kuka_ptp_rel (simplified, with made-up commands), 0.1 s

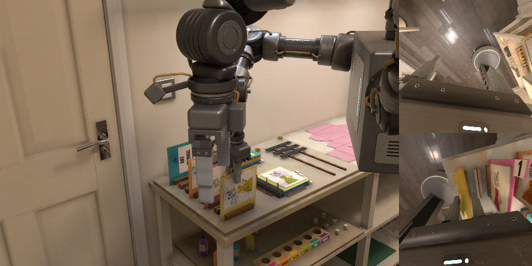R joints 97 10 -117 105 -64 0 -46, 463 -86 937, 0 0 -100, 77 -64 0, 25. L joints -7 134 10 112 -71 39 126, 384 501 1247, 0 0 -100, 0 -100 0, 110. Torso joints 810. Base. Camera 258 1029 1521, 25 -90 -35, -97 -25 -4

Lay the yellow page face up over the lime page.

R: GRIP(0.0)
